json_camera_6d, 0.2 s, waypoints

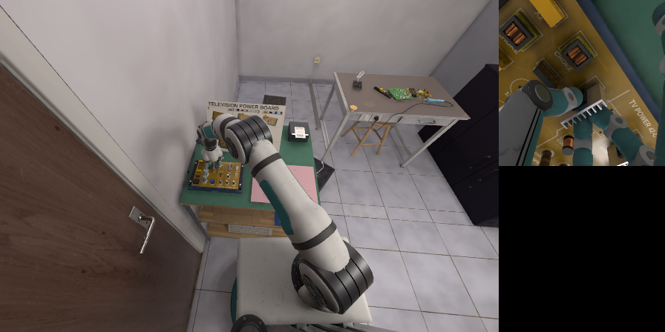R -190 -5 1029, -2 58 81, 100 8 -4, 9, tips 0 -12 146, 89 -29 145, 7 11 145, -7 11 145, -100 -33 140. Base. Camera 896, 0 -58 -82
{"arm": {"position": [-0.190, -0.005, 1.029], "rotation": [0.087, -0.809, 0.581, 0.996, 0.082, -0.035], "gripper": 0.009, "thumb": [0.000, -0.012, 0.146], "index": [0.089, -0.029, 0.145], "middle": [0.007, 0.011, 0.145], "ring": [-0.007, 0.011, 0.145], "little": [-0.100, -0.033, 0.140]}, "base": [0.000, 0.000, 0.000]}

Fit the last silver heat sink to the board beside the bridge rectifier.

{"arm": {"position": [-0.190, -0.004, 1.031], "rotation": [0.087, -0.810, 0.581, 0.996, 0.082, -0.035], "gripper": 0.012, "thumb": [0.000, 0.016, 0.124], "index": [0.089, -0.029, 0.145], "middle": [-0.003, -0.013, 0.128], "ring": [0.003, -0.013, 0.128], "little": [-0.100, -0.033, 0.140]}, "base": [0.000, 0.000, 0.000]}
